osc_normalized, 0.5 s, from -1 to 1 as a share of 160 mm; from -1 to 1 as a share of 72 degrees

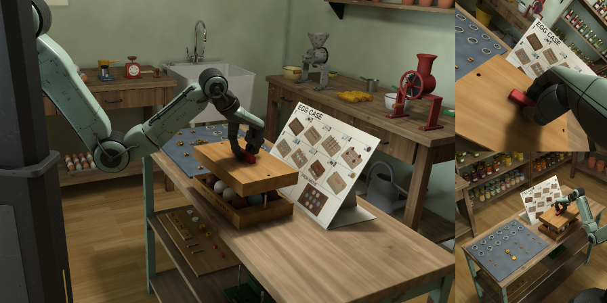R 263 -557 174, 0 0 -100, 56 -83 0, 16, tips 20 39 148, 31 74 149, 9 74 149, -14 52 68. Base. Camera -1001 -586 674, 93 6 -37, 8 -100 4

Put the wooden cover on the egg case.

[0.034, 0.013, -0.224, 0.000, 0.000, 0.000, 0.98, 0.000, 0.000, 0.000, 0.000, 0.000, 0.000, 0.000, 0.000, 0.000, 0.000, 0.000, 0.000, 0.000, 0.000, 0.000]
